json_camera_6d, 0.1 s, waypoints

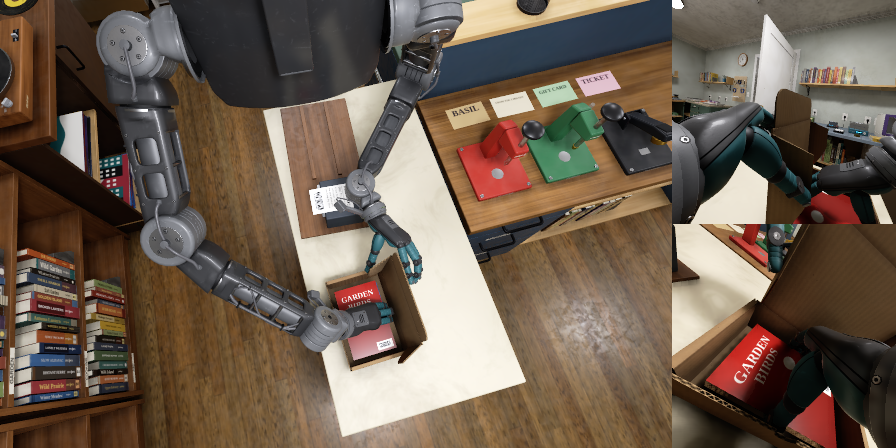R 71 245 1011, 4 33 94, 96 -28 5, 96, tips 14 -13 122, 21 112 120, 4 112 121, -13 111 119. L 129 117 909, -1 97 23, -79 -15 60, 96, tips 20 11 124, 21 -106 124, 4 -106 125, -13 -107 122. Camera 1065, -2 -34 -94
{"right": {"position": [0.071, 0.245, 1.011], "rotation": [-0.283, -0.901, 0.330, 0.958, -0.281, 0.054], "gripper": 0.096, "thumb": [0.014, -0.013, 0.122], "index": [0.021, 0.112, 0.120], "middle": [0.004, 0.112, 0.121], "ring": [-0.013, 0.111, 0.119]}, "left": {"position": [0.129, 0.117, 0.909], "rotation": [-0.617, 0.173, -0.768, -0.787, -0.149, 0.598], "gripper": 0.096, "thumb": [0.020, 0.011, 0.124], "index": [0.021, -0.106, 0.124], "middle": [0.004, -0.106, 0.125], "ring": [-0.013, -0.107, 0.122]}}

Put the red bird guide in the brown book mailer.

{"right": {"position": [0.071, 0.245, 1.013], "rotation": [-0.284, -0.901, 0.329, 0.957, -0.288, 0.039], "gripper": 0.095, "thumb": [0.012, 0.011, 0.125], "index": [0.021, 0.090, 0.125], "middle": [0.004, 0.106, 0.122], "ring": [-0.012, 0.104, 0.121]}, "left": {"position": [0.121, 0.107, 0.912], "rotation": [-0.730, -0.042, -0.682, -0.619, -0.383, 0.686], "gripper": 0.096, "thumb": [0.015, 0.009, 0.124], "index": [0.021, -0.106, 0.124], "middle": [0.004, -0.106, 0.125], "ring": [-0.013, -0.107, 0.122]}}
